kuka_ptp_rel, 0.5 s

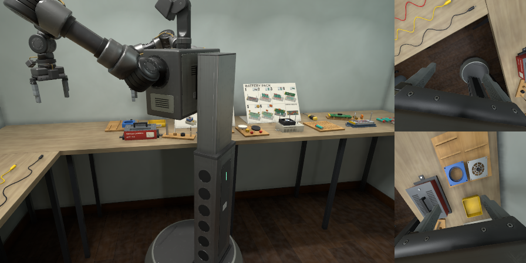R joints 113 21 -126 85 -65 24 -64, 594 -237 1010, -1 0 -100, 58 -81 -1, 96. L joints -35 135 42 114 -71 31 149, 456 378 1139, 0 0 -100, 0 -100 0, 110. Torso joints 758. Base. Camera -574 970 1356, 47 -82 -34, -87 -50 0

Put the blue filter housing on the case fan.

R: PTP_REL {A1 -11.15, A2 -8.73, A3 -1.78, A4 -15.23, A5 4.75, A6 -1.00, A7 -6.21}
L: PTP_REL {A1 -0.03, A2 -0.03, A3 0.04, A4 0.17, A5 0.05, A6 -0.11, A7 0.17}
SET_torso({t1 0.8})
